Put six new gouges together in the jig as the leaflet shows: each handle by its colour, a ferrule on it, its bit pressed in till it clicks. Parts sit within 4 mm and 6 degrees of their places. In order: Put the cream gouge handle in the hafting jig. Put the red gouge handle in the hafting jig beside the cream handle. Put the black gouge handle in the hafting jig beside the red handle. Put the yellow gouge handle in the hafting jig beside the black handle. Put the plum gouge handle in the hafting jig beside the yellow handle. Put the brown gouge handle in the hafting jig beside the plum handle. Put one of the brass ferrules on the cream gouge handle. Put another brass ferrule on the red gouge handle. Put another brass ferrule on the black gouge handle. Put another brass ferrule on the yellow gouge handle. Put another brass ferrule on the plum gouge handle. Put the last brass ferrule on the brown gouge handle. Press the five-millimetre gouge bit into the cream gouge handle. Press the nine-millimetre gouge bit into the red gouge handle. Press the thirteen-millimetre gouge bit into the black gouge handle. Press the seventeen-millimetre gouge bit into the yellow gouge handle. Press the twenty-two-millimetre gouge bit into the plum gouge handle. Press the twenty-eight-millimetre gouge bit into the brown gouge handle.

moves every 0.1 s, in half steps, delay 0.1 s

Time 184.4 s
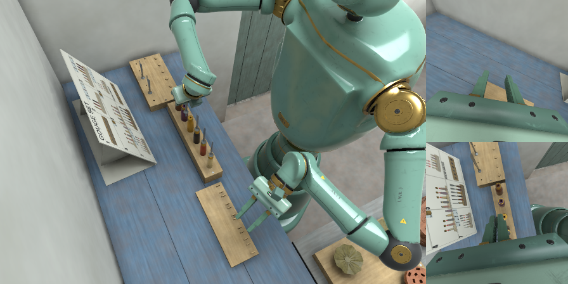C559 R489708417481590539590500543005e487650466 L532715315439560448435500576036e616681292

hold
R507502504501500498500
R514504508502500497500
R517506510
R516504509501500498500
R509504505501500498500
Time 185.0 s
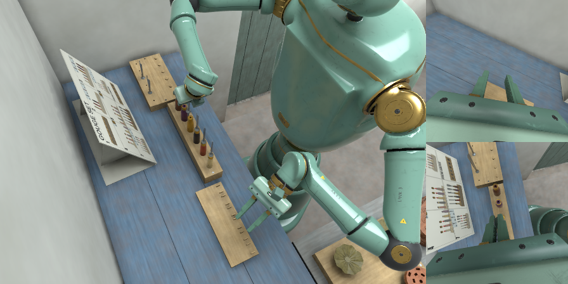C559 R491709418482590540590499543005e487650467 L532715315439560448435500576036e616681292

R503506502
R500510500
R500510500
R500514500
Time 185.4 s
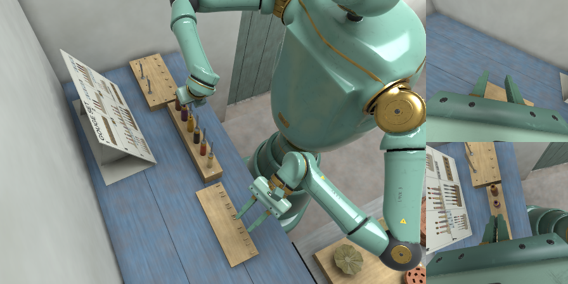C559 R492711419483590540590498543005e487651467 L532715315439560448435500576036e616681292

R500518500
R500522500
R500524500
R502528501
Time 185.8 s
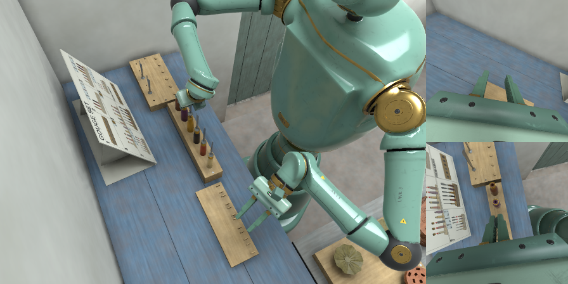C559 R492714419483590540590498543005e488654467 L532715315439560448435500576036e616681292

R502532501e505532503
R500528500e505530503
R499526502
R501520503
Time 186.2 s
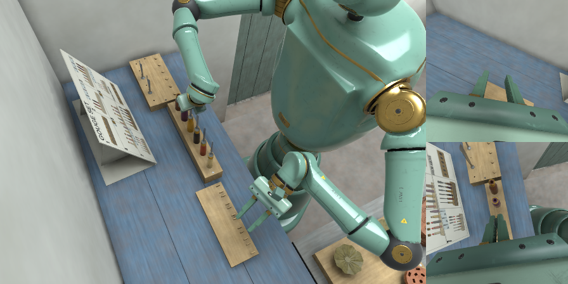C559 R492718419482590541590498544005e488658466 L532714315439560448435500576036e616681292

hold
hold
hold
R500508504
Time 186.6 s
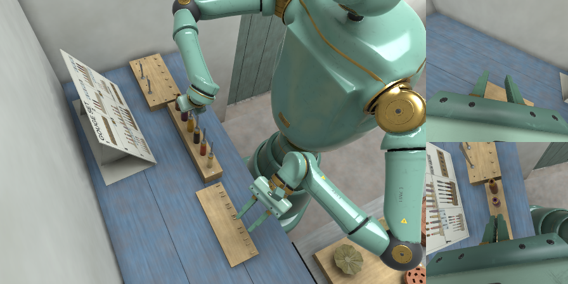C559 R492719418482590541590498544005e488658466 L532715315439560448435500576036e616681292

R500500504
R499496502
R499490502
hold
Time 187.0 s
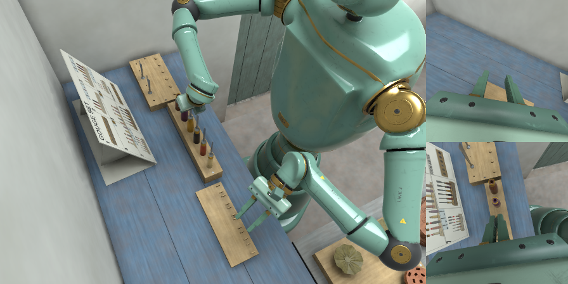C559 R492719419483590540590498544005e488658467 L532715315439560448435500576036e616681292

hold
R500498500
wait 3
R500504500
R500508500
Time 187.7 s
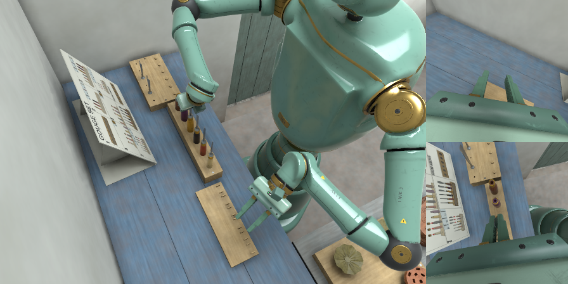C559 R492718419483590540590498543005e488657467 L532715315439560448435500576036e616681292

R502508501
R502504501500500500515
hold
hold
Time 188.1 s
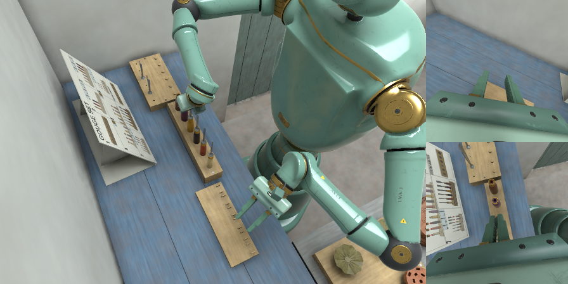C559 R492719419483590540590498543016e488658467 L532715315439560448435500576036e616681292

R500500500
R499500502
R494496515
R483494534
R466498556497500498500
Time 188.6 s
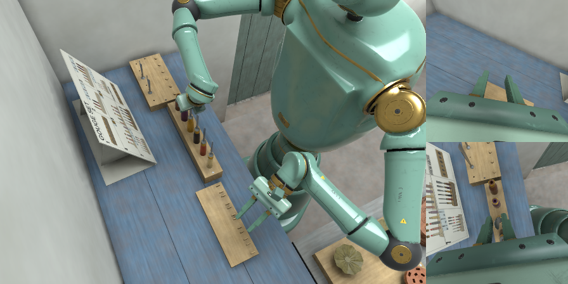C559 R492719420483590540590498543020e488658468 L532715314439560448435500576036e616681292

R452504574491500495500e516526598
R440512581487500495500
R434516584484500496500
R432518583482500495500
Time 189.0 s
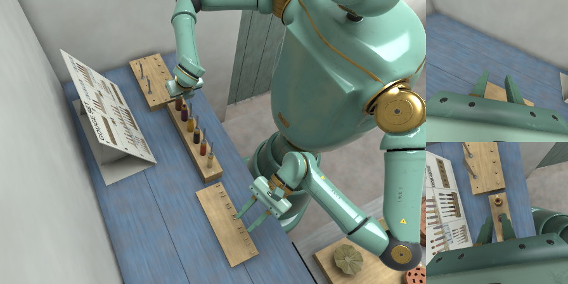C559 R482720434486593535590498544020e491662487 L532715315439560448435500576036e616681292

R432518583483500493500
R432518583483500493500
R432516583482500495500
R434516580482500495500
